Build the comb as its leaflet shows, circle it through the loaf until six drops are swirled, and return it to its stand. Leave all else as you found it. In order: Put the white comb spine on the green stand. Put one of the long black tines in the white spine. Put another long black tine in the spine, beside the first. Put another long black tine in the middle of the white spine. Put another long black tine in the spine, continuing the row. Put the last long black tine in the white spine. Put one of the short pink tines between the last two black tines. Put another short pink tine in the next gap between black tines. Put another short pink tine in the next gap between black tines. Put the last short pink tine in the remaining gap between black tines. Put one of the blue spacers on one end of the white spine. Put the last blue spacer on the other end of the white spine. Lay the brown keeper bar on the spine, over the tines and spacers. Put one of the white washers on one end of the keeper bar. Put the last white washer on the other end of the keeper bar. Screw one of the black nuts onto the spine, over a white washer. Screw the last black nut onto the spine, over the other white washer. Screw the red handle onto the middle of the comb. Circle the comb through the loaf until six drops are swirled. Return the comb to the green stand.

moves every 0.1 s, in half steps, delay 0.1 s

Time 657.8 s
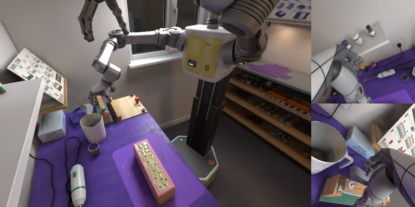C535 R412628437496597526401500485098t509493633i523609635m506604635r489544571e436551511 L460520373500600500575500566104t509510633i525388635m506387635r489387631e556505357

Rm501509500
Rt500499500
R510498503t501506501i500495500m500496500
R532498513496500500500t502510501i500492501m500491500
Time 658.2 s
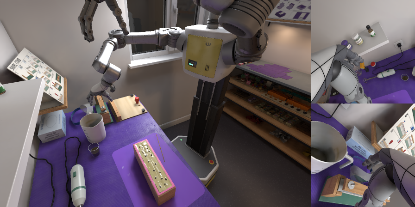C535 R413628437496597526401500485103t509492633i526610635m507612635r489544571e436551511 L460520373500600500575500566104t509510633i525388635m506387635r489387631e556505357

R554498526493502501500t502512501i500490500m500489500
R576504536491502500500t502511500i500490500m500489500
R589512541489504499500t502510500i500490500m500490500
R593522543490504497500t502511500i500490500m500490500
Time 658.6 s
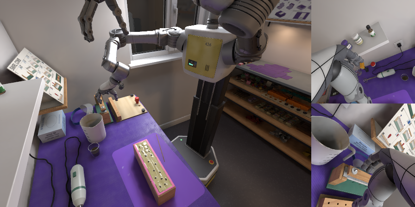C535 R427630444496598519401499487074t511507634i526597635m506597635r489544571e437551519 L460520373500600500575500566104t509510633i525388635m506387635r489387631e556505357

R591530542490502497500t502511500i500490500m500490500
R589538541490502497500t502511500i500490500m500489500
R588540540490504497500t502510500i500490500m500489500
R588540540490504497500t500503500
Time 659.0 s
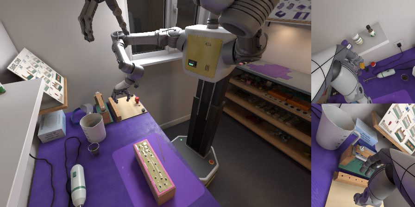C535 R446638453498599511401499489047t514520634i526583635m506583635r489544571e437557523 L460520373500600500575500566104t509510633i525388635m506387635r489387631e556505357

R588540540489502499500t500502500i500498500m500499500r500500499
R588542540489502499500t500498500i500499500m500499500r500500501
R586546539492502498500t500502500i500496500m500496500r500500501
R578554537494502499500t500499500i500499500m500499500
